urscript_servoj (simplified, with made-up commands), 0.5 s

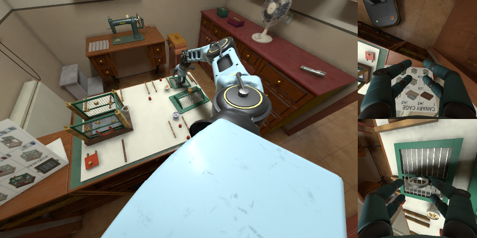R joints 80 69 -119 46 -53 39 0, 501 -651 60, 38 -8 -92, -74 57 -36, 54, tips 18 -35 131, 19 35 131, -19 35 131, -19 -35 131. L joints 118 57 -107 66 101 -102 -94, 525 439 358, 0 0 -100, 20 98 0, 21, tips 19 18 130, 19 -19 131, -19 -18 131, -19 19 131. Torso joints 811. Base. Head -56 57. Camera 93 -59 638, 30 -45 -84, -83 -56 0
right: servoj([1.3918, 1.2020, -2.0759, 0.8115, -0.9326, 0.6726, 0.0061])
right: rq_move(133)
right: set_thumb([0.018, -0.035, 0.131])
right: set_index([0.019, 0.035, 0.131])
right: set_middle([-0.019, 0.035, 0.131])
right: set_ring([-0.019, -0.035, 0.131])
left: servoj([2.0548, 1.0029, -1.8659, 1.1545, 1.7596, -1.7790, -1.6343])
left: rq_move(208)
left: set_thumb([0.019, 0.018, 0.130])
left: set_index([0.019, -0.019, 0.131])
left: set_middle([-0.019, -0.018, 0.131])
left: set_ring([-0.019, 0.019, 0.131])
set_torso([0.811])
set_base([0.000, 0.000, 0.0000])
set_head([-0.9789, 1.0002])

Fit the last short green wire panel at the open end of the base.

right: servoj([1.3884, 1.1988, -2.0756, 0.8074, -0.9307, 0.6701, 0.0049])
right: rq_move(185)
right: set_thumb([0.018, -0.022, 0.131])
right: set_index([0.019, 0.023, 0.131])
right: set_middle([-0.019, 0.022, 0.131])
right: set_ring([-0.019, -0.022, 0.131])
left: servoj([2.0545, 1.0021, -1.8660, 1.1532, 1.7599, -1.7790, -1.6348])
left: set_thumb([0.019, 0.019, 0.130])
set_base([0.000, 0.000, 0.0004])
